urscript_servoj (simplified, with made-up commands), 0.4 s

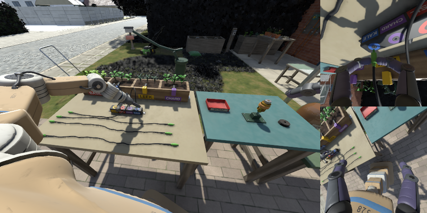R joints 146 36 -88 112 -84 35 -84, 359 -178 1218, 37 24 -90, -13 -94 -31, 126, tips 0 -74 146, 0 74 147. L joints 81 72 -95 96 -39 -11 10, 502 442 873, 58 -12 -81, 17 99 -3, 8, tips 0 13 130, 0 -12 131. Torso joints 483. Base. Head 29 42. Camera 95 41 1359, 65 35 -67, 48 -88 0
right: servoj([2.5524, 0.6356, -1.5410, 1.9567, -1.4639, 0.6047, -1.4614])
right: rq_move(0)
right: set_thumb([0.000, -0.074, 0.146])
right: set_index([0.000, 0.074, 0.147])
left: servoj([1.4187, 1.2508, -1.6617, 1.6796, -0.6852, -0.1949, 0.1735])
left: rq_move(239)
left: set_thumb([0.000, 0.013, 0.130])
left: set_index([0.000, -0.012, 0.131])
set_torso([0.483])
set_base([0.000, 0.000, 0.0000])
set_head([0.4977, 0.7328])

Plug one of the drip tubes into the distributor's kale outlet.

left: servoj([1.3912, 1.2453, -1.6681, 1.6671, -0.6443, -0.1987, 0.1629])
left: rq_move(255)
left: set_thumb([0.000, 0.002, 0.123])
left: set_index([0.000, 0.008, 0.118])
set_base([0.000, 0.000, -0.0001])
